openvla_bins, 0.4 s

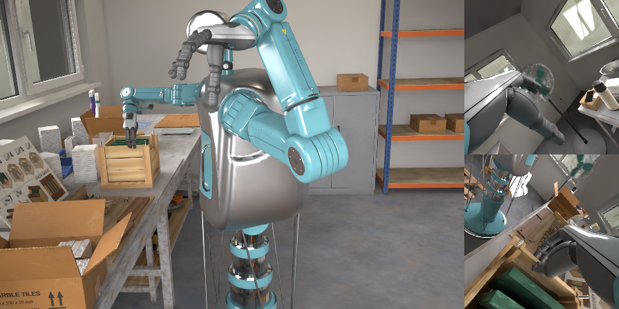R -421 -42 1920, 3 96 26, -1 26 -96, 8, tips 14 34 125, 23 57 126, 6 58 125. L -58 -112 741, -30 94 -15, 44 27 86, 96, tips 15 12 123, 21 -106 124, 4 -106 125. Base. Camera 666, -3 -96 -27

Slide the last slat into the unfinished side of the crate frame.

120 117 75 130 131 128 43 129 124 128 128 131 128 128 131 128 128 128 128 128 128 128 255 128 128 128 128 128 128 128 128 128 128 128 128
